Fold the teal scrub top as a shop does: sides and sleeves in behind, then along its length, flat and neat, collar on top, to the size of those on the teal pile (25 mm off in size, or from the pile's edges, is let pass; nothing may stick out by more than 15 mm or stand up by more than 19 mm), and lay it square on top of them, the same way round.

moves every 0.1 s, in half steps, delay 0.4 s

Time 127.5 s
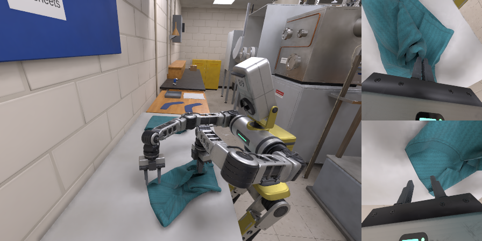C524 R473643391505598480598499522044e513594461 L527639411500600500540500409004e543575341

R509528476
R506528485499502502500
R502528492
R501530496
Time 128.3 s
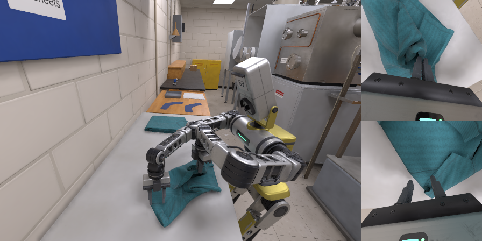C524 R479656377504598480598500520044e520600446 L527639411500600500540500409004e543575341

hold
R500502500
R500502500500500500494
R502504501
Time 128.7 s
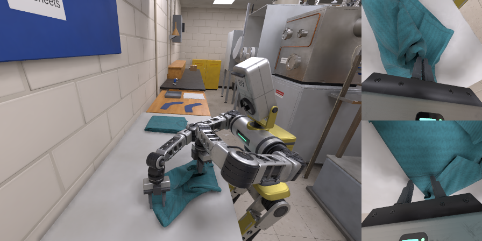C524 R479661377504598480598500520044e520603446 L527639411500600500540500409004e543575341

R506504502500500500490
R508504502500500500490
R506504502500500500497
R506504502
R506504502500500500494
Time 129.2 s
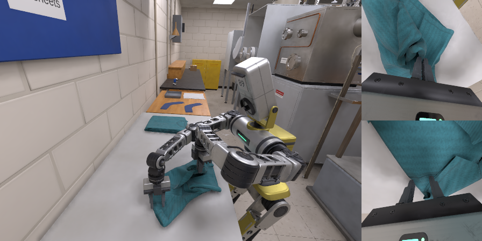C524 R480661377504598480598500520029e520603446 L527639411500600500540500409004e543575341

R506504500
R506504502500500500494
R506504502
R506504502501500498494
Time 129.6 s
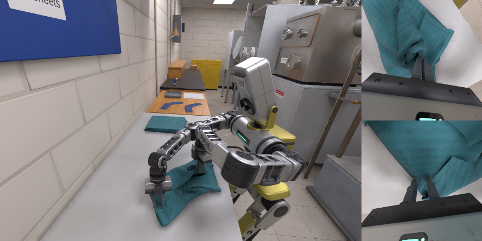C524 R481661377504598479598500520025e519603448 L527639411500600500540500409004e543575341

R508504502
R508504502500500500495
R506504500
hold
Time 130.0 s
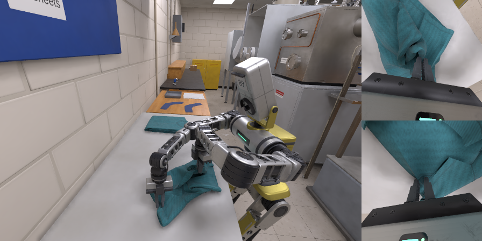C524 R482661378504598479598500520006e518603450 L527639411500600500540500409004e543575341

R504504501
hold
hold
R500504500
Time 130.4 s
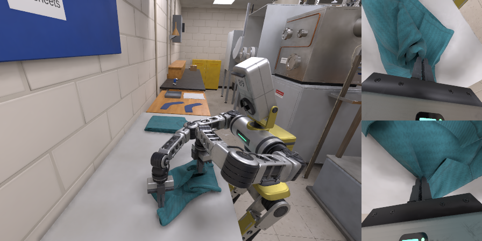C524 R483661378504598479598500520004e517603451 L527639411500600500540500409004e543575341

hold
hold
R499492504502504501500 L501496498500502500500
R496480507502510501500 L501490496500504500500
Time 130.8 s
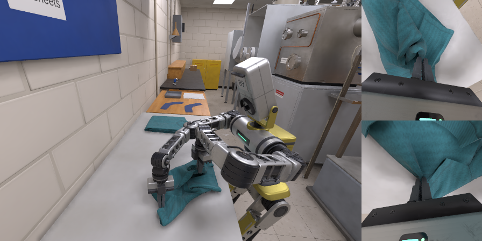C524 R483661378504598479598500520004e517603452 L527639411500600500540500409004e543575341

R496472507500512500500 L502486494500506500500
R496470507500512500500 L502486492500506500500
R496468507502512501500 L502488492500506500500
R495468509502514501500 L502488494500506500500
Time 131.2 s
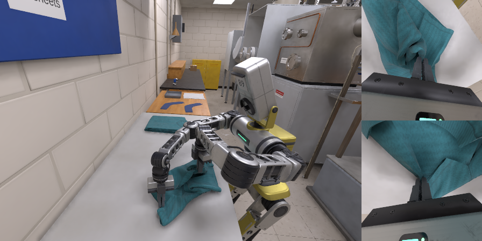C524 R483660378504598480598500519004e517603452 L527639411500600500540500408004e543575341

R495468509502514501500 L502486494500506500500
R493468508502514499500 L502486494500506500500
R495470509502514499500 L502486492500506500500
R495468509502514501500 L502486492500508500500
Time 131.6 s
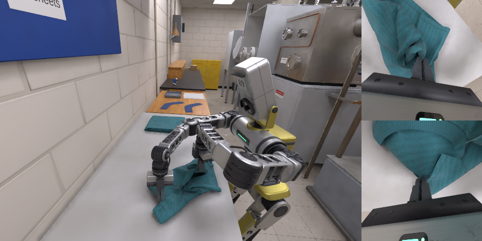C524 R482653380501598480600500509004e516599454 L528636409500600500535500406004e544574339

R493468510500516500500e497474510 L502484492500508500500
R492470512501516498500 L502484492498508499500
R492472512502518499500 L503484490498508499500
R492470512502518499500 L503482490500508500500
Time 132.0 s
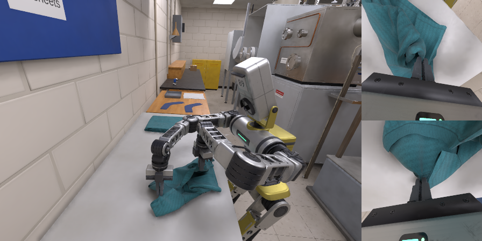C524 R481647382500598482600500499004e515595455 L528633408500600500531500405004e545573338

R492470514502520499500 L503482488500508500500
R491472516502520499500 L503482488500510500500
R491472516502520499500 L505480489500510500500
R491472516502522499500 L505480489500510500500
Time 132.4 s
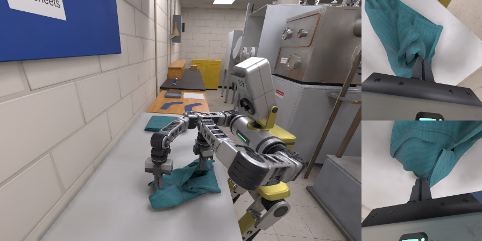C524 R480640385498599483599500486004e515590457 L529629406500600500525500403004e546572337

R489470518504524499500 L506480487500510500500
R488470519505524497500 L506478487500512500500
R488470519505524497500 L506478485500512500500
R488472521505526497500 L506478485501512498500
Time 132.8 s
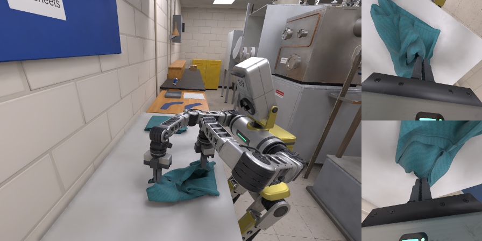C524 R478634388497599485596499471004e515587459 L530625404500600500518500402004e549571334

R487472523505528497500 L507476483500514500500
R485470523503528497500 L507474483500514500500
R484470525503528497500 L509474484498514499500
R484470525505530497500 L507474483498514499500
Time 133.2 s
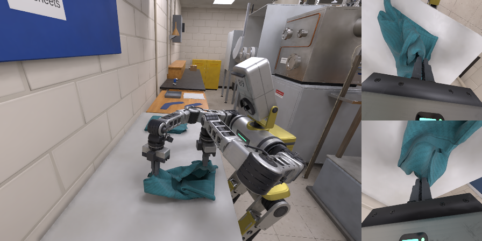C524 R475627392496599489589499454004e516583459 L531620401500600500510500400004e551570332

R486472527505530497500 L508474481500514500500
R488472528505532497500 L508474481500514500500
R486470527505532497500 L508474481500514500500
R488470528505532497500 L507472483500516500500
